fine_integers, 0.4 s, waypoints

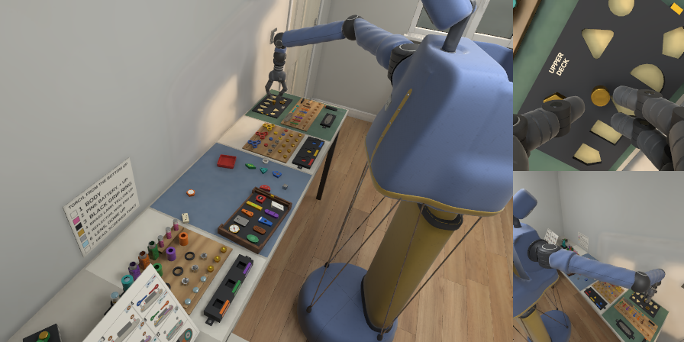R 585 -945 897, 0 0 -100, 98 21 0, 28, tips 0 -26 176, 15 24 178, -15 24 178. Base. Camera 520 1071 1901, 5 -77 -63, -99 -13 7
58520,-94528,89679,19772,24369,-53,2766,0,-2586,17629,1517,2413,17777,-1517,2447,17800,0,0,0

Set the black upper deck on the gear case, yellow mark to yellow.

58292,-94546,86136,19752,24389,-51,2783,0,-2600,17613,1517,2337,17783,-1517,2501,17776,2,0,1
